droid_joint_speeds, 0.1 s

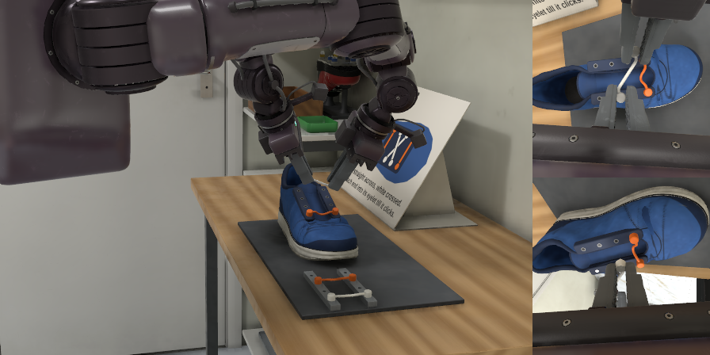R joints 97 14 -110 60 -60 42 -8, 572 4 143, -20 48 -85, -48 -81 -34, 10. L joints 107 18 -112 106 -70 -22 -39, 532 42 152, 53 3 -85, -49 -80 -34, 10. Torso joints 721. Base. Camera -234 -967 474, 54 80 -25, 83 -56 1

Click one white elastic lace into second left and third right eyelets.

[-0.13, -0.10, -0.03, -0.15, 0.12, -0.02, -0.03, 1.00, -0.10, 0.04, -0.10, -0.04, 0.11, -0.11, -0.10, 1.00, 0.001, 0.000, 0.000, 0.00]
